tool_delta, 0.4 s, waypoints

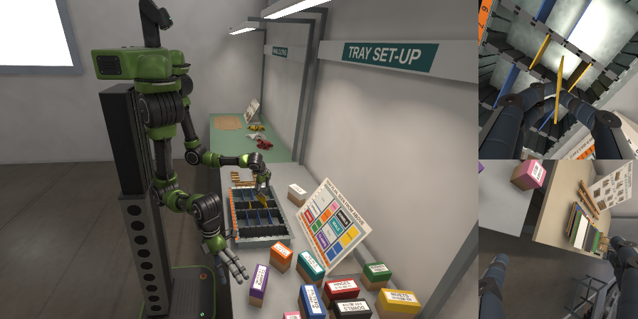R -9 656 485, 49 63 -60, 40 -77 -49, 126, tips 0 -75 146, 12 74 147, -12 74 147. L 147 784 1124, -3 100 -4, 83 5 56, 0, tips 0 7 145, 12 -7 146, -12 -7 147. Base. Camera 1791, 1 45 89, 100 -2 0

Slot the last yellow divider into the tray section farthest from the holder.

R500500501500500500500t500500500i500500500m500500500 L371413506505504539500t500477486i500520489m500521489 B500500500
